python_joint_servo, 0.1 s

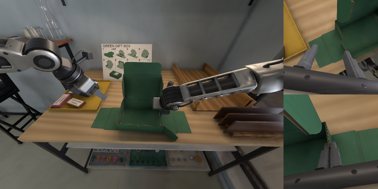R joints 100 31 -118 116 -126 67 -81, 471 -108 59, 51 -2 -86, -4 -100 0, 2. L joints 127 58 -122 122 93 -57 22, 442 185 188, 38 -24 -89, -63 -77 -6, 60. Torso joints 386. Base. Head 0 40. Camera 125 0 449, 76 0 -64, 0 -100 0
right.servo_j([1.743, 0.548, -2.056, 2.018, -2.194, 1.168, -1.414])
right.gripper.move(0.002)
left.servo_j([2.215, 1.014, -2.127, 2.135, 1.620, -0.993, 0.392])
left.gripper.move(0.060)
torso.move(0.386)
base.move(0.000, 0.000, 0.000)
head.move(-0.001, 0.700)

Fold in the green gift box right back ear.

right.servo_j([1.691, 0.530, -2.110, 2.108, -2.469, 1.262, -1.217])
right.gripper.move(0.000)
left.servo_j([2.230, 1.023, -2.071, 2.029, 1.808, -1.094, 0.078])
head.move(0.001, 0.699)
